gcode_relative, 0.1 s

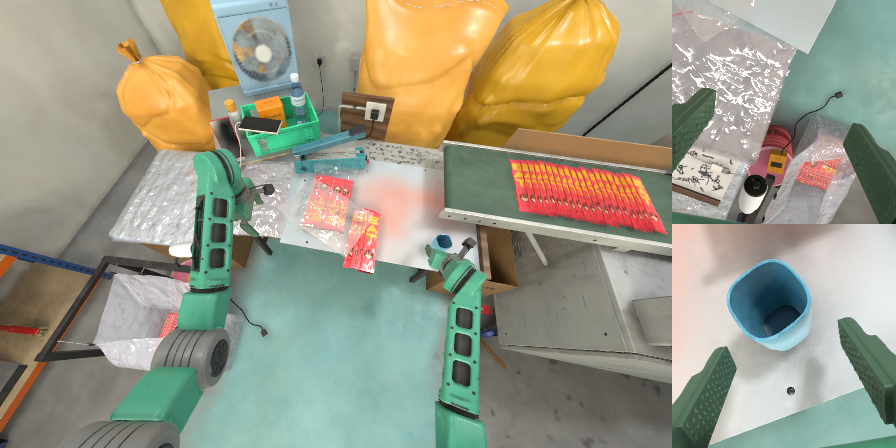R 579 -297 23, 61 -10 -79, -16 -99 0, 82. L 541 325 125, 4 -3 -100, -98 -21 -4, 104. Base. Camera 261 12 761, 43 8 -90, 19 -98 0

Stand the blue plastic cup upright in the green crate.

T1 G91 G1 X9.2 Y-1.0 Z0.1 A0.0 B0.0 C0.0 S82.0
